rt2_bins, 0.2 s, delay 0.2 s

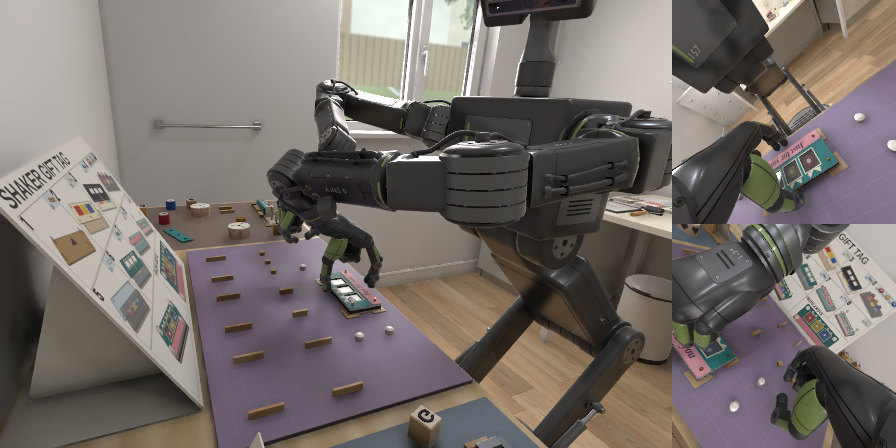R 430 -156 55, 1 0 -100, 94 34 1, 9, tips 17 30 106, 18 64 107, 6 44 74, -10 40 66, -22 39 59. L 391 1 32, 1 -1 -100, 100 -1 1, 69, tips 15 -5 124, 24 -88 125, 6 -90 125, -10 -40 66, -21 -39 59. Base. Camera 683 568 345, -40 -86 -31, -91 40 5

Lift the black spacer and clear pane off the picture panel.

0 128 128 128 128 128 128 232 128 128 128 128 128 128 128 128 128 128 128 128 128 128 128 128 128 126 128 128 128 71 128 128 128 128 128 128 128 128 128 128 128 128 128 128 128 128 128 128
